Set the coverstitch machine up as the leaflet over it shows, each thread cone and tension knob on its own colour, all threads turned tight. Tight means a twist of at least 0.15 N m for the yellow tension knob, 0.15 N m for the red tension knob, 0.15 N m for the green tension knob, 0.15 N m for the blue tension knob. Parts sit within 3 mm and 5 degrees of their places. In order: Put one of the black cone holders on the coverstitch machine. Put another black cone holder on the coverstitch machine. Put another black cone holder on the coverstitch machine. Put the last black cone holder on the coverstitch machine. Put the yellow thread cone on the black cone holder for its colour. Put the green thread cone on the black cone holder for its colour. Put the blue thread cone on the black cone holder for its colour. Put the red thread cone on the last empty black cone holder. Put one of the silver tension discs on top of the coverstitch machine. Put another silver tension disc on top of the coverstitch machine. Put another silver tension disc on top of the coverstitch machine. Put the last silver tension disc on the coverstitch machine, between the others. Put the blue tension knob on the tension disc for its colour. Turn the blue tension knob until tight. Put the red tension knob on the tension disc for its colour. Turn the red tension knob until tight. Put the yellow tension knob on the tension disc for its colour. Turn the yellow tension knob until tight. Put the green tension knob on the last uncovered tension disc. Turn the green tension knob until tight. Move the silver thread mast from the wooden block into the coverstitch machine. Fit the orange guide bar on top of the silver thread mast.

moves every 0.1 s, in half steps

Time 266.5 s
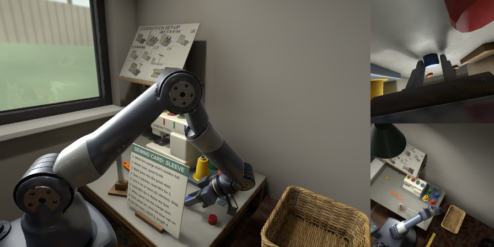C520 R507629402432566532458500409030e497522370

hold
hold
R502486501
R507462500500502500500
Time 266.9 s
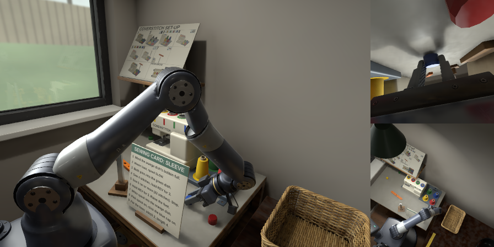C520 R508626402432566532458500409029e497522370

R511438506500506500500
R514418518498512499500
R514412534497516498500
R512412547498520496500
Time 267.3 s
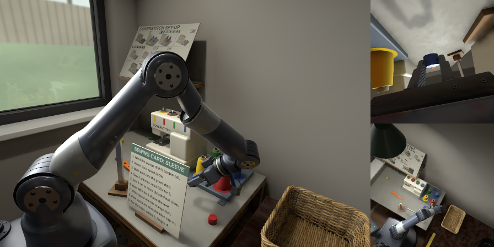C520 R511609408436567537449499414029e489513368

R511412554500522497500
R510414559500524497500
R511418561500524497500
R509418560500526497500
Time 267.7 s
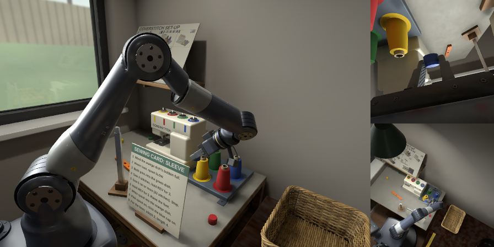C520 R514593419444569546436500423029e479505369

R508418562500526497500
R507420563501526498500
R506422565502526501500
R503422568502526501500
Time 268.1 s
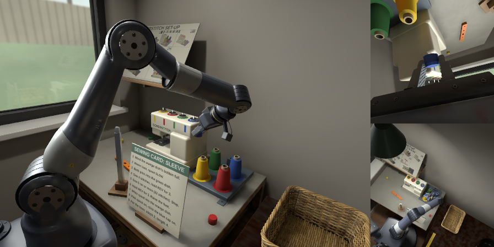C520 R515575433455570556422500437029e471499370

R500428573503526500500
R494434576504528501500
R489442580506526502500
R486454577506524502500
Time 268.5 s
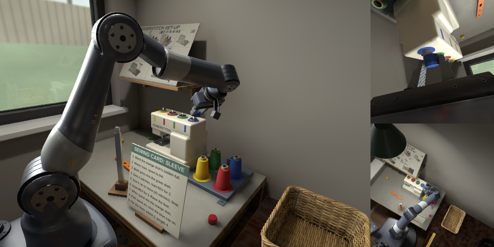C520 R514560452468568566410500456029e463496372

R488474569505520504500
R490494553504516501500
R494514534504510501500
R496528515502506501500
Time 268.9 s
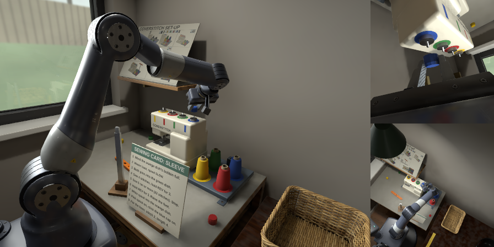C520 R512559462474566570406500465029e461495375

R499528504
hold
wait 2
R498500499
hold
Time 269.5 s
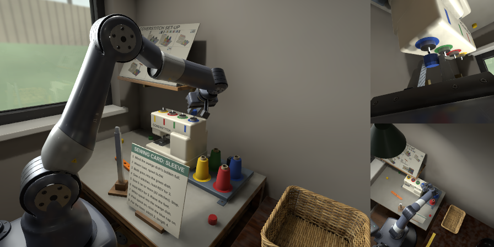C520 R512563463474566571406500466029e461496376

R498502499
R501504498
R501508498
R500512497
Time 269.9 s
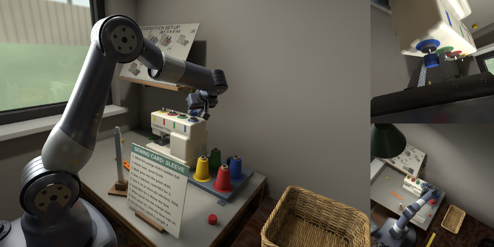C520 R512565463474566571406500466029e462496376

R498512499
R498510499
R498508499
R500504497500502500500
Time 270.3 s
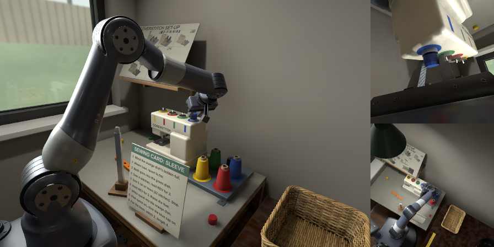C520 R512567463474566571406500466029e462497376

R500502497500516500500
R501502498500530500500
R501500498500536500500
R501500498500536500500
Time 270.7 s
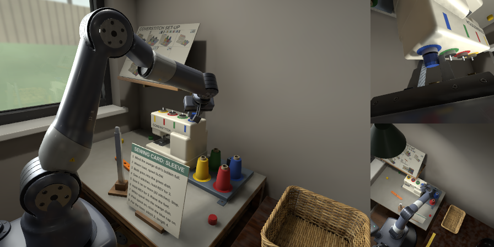C520 R513567463488566574401500484029e457494374

R501500498500536500500
R500500497500534500500
R500500497500522500500
hold
